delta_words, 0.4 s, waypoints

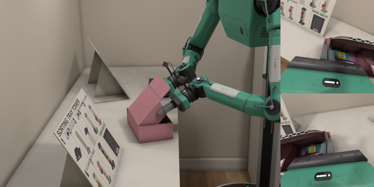R 14 686 1879, -88 44 -17, -17 5 98, 2. L 61 687 1681, -87 44 -23, -28 -5 96, 2. Base. Camera 812, -1 34 94, 100 3 0

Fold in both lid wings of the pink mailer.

R right 6 down 12 away 2 ccw 2 tipleft 7 close 2 L right 7 down 11 away 2 tipnear 3 cw 2 tipleft 6 close 2 B500500500
